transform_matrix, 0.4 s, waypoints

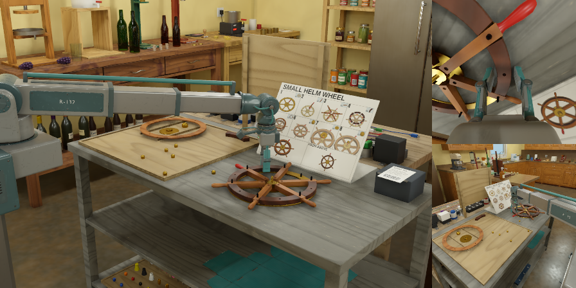R 768 -438 24, 0 -1 -100, 66 75 -1, 40. Camera -557 -1486 703, 67 66 -33, 70 -72 0
matrix: -0.751 0.661 -0.002 0.768 0.661 0.751 -0.005 -0.438 -0.002 -0.006 -1.000 0.024; gripper: 0.040

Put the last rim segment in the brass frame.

matrix: -0.736 0.677 -0.003 0.772 0.677 0.736 -0.005 -0.427 -0.001 -0.006 -1.000 0.061
